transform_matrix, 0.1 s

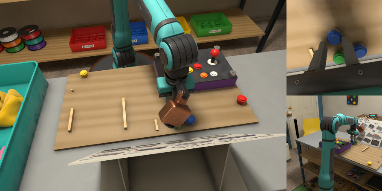R 725 -49 67, 0 0 -100, 33 94 0, 30. Camera 1074 -307 610, -61 25 -75, 45 89 -6
matrix: -0.944 0.331 0.001 0.725 0.331 0.944 0.002 -0.049 0.000 0.002 -1.000 0.067; gripper: 0.030

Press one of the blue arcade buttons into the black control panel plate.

matrix: -0.944 0.331 0.000 0.725 0.331 0.944 0.002 -0.049 0.000 0.002 -1.000 0.053
